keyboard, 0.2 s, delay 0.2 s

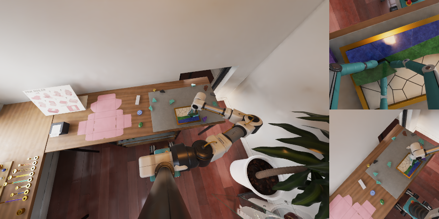R 276 1068 406, -3 99 -12, -78 6 62, 32, tips 0 -22 198, 17 11 198, -21 11 199. Base. Camera 1970, 0 92 40, 100 1 0

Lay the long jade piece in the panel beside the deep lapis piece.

> d1 s2 x15 thumb -1 -3 1 index 4 1 1 middle -3 3 2
